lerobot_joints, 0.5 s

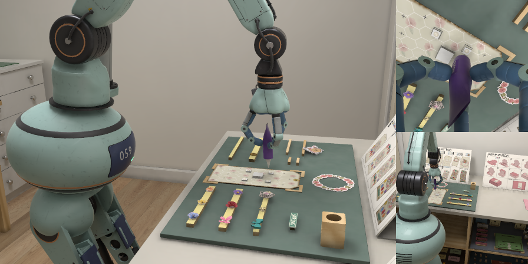R joints -4 33 110 -1 30 4, 459 34 87, 0 0 -100, 100 1 0, 20, tips 0 -21 132, 16 9 132, -14 7 133. Torso joints 303. Base. Camera 588 -985 446, -28 91 -30, 96 28 -2
{"j1.pos": -4.0, "j2.pos": 33.5, "j3.pos": 110.2, "j4.pos": -0.8, "j5.pos": 30.2, "j6.pos": 4.0, "grip.pos": 14, "thumb_x.pos": 0.0, "thumb_y.pos": -20.7, "thumb_z.pos": 132.3, "index_x.pos": 16.0, "index_y.pos": 8.9, "index_z.pos": 131.9, "middle_x.pos": -13.8, "middle_y.pos": 7.0, "middle_z.pos": 132.6, "t1.pos": 303.4, "forward.pos": 0.0, "left.pos": 0.0, "turn_left.pos": 0.0}

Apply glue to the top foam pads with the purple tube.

{"j1.pos": -1.6, "j2.pos": 31.7, "j3.pos": 115.1, "j4.pos": -0.3, "j5.pos": 27.2, "j6.pos": 1.1, "grip.pos": 4, "thumb_x.pos": 0.0, "thumb_y.pos": -19.3, "thumb_z.pos": 131.5, "index_x.pos": 13.2, "index_y.pos": 7.1, "index_z.pos": 130.2, "middle_x.pos": -11.6, "middle_y.pos": 5.5, "middle_z.pos": 130.9, "t1.pos": 303.4, "forward.pos": -0.1, "left.pos": 0.2, "turn_left.pos": 0.0}
